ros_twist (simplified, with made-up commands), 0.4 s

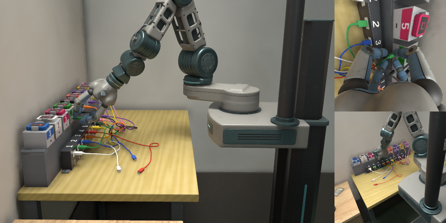R 624 84 132, 71 2 -71, 52 -70 50, 26, tips 0 -23 158, 22 0 158, 0 22 158, -23 0 158. Base. Camera 267 1257 479, 5 -96 -27, -100 -5 0

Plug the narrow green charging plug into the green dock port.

twist: {linear: {x: -0.028, y: -0.001, z: 0.025}, angular: {x: 0.00, y: 0.00, z: 0.00}}
gripper: {position: 0.026}
thumb: {thumb_x: 0.000, thumb_y: 0.000, thumb_z: 0.000}
index: {index_x: 0.000, index_y: 0.000, index_z: 0.000}
middle: {middle_x: 0.000, middle_y: 0.000, middle_z: 0.000}
ring: {ring_x: 0.000, ring_y: 0.000, ring_z: 0.000}
cmd_vel: {linear: {x: 0.000, y: 0.000}, angular: {z: 0.000}}
